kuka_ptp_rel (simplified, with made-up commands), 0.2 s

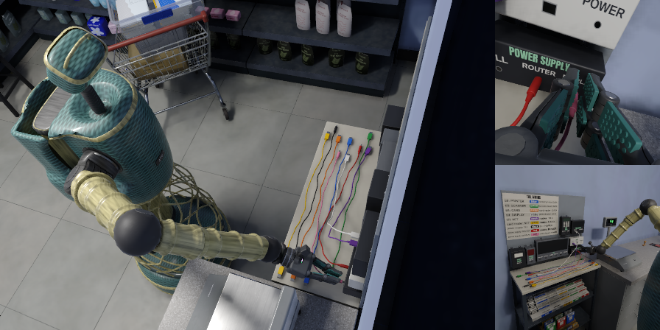R joints 126 22 19 107 6 50 147, 931 -224 95, 95 -1 -32, -1 -100 0, 10. Torso joints 653. Base. Camera 1036 -681 1503, -31 46 -83, 92 35 -15

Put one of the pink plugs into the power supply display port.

PTP_REL {A1 -0.38, A2 -0.11, A3 0.16, A4 -0.85, A5 0.08, A6 -0.51, A7 -0.11}
GRIP(0.2)
